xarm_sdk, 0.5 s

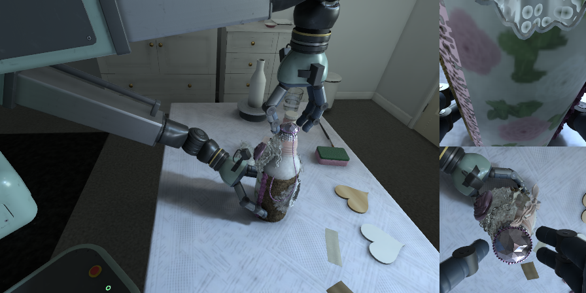R 557 -463 1020, 2 -1 -100, 83 -56 2, 46, tips 0 -32 146, 12 31 147, -12 31 147. L 556 -455 792, 19 -90 -40, -98 -21 0, 88, tips 0 54 146, 12 -50 146, -12 -51 147. Camera 137 -611 1274, 63 49 -60, 64 -77 4
right.set_servo_cartesian([556.5, -463.4, 1020.3, 178.6, 0.1, 56.1])
right.set_gripper_position(311)
right.move_thumb(0.0, -32.3, 145.5)
right.move_index(11.5, 30.7, 146.8)
right.move_middle(-11.5, 31.3, 146.6)
left.set_servo_cartesian([556.4, -455.0, 791.6, 179.7, -66.7, -77.8])
left.set_gripper_position(590)
left.move_thumb(0.0, 53.9, 145.7)
left.move_index(11.5, -50.5, 146.1)
left.move_middle(-11.5, -51.1, 146.5)

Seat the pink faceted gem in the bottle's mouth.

right.set_servo_cartesian([551.2, -460.7, 1051.9, 178.6, 0.1, 56.2])
right.set_gripper_position(314)
right.move_thumb(0.0, -32.4, 145.6)
right.move_index(11.5, 30.8, 146.9)
right.move_middle(-11.5, 31.5, 146.5)
left.set_servo_cartesian([556.4, -454.8, 791.7, 179.3, -66.8, -77.3])
left.set_gripper_position(627)
left.move_thumb(0.0, 57.6, 145.5)
left.move_index(11.5, -53.7, 146.2)
left.move_middle(-11.5, -54.4, 146.5)
